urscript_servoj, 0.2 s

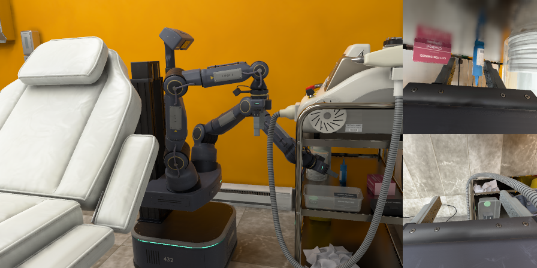R joints -15 10 -1 78 -19 96 12, 424 -236 776, 0 0 -100, 0 100 0, 110. L joints -31 69 -10 67 -82 57 115, 695 66 514, 68 51 -53, -60 80 0, 52. Torso joints 98. Camera 632 -1536 1050, -32 92 -21, 95 31 -5
servoj([-0.2595, 0.1809, -0.0222, 1.3607, -0.3382, 1.6791, 0.2135]) # right
rq_move(0) # right
servoj([-0.5377, 1.2078, -0.1781, 1.1612, -1.4366, 0.9981, 2.0033]) # left
rq_move(135) # left
set_torso([0.098])

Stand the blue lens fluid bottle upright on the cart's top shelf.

servoj([-0.2567, 0.1852, -0.0133, 1.3383, -0.3402, 1.6981, 0.2133]) # right
servoj([-0.5424, 1.1708, -0.1658, 1.1611, -1.4210, 1.0162, 1.9619]) # left
set_torso([0.077])
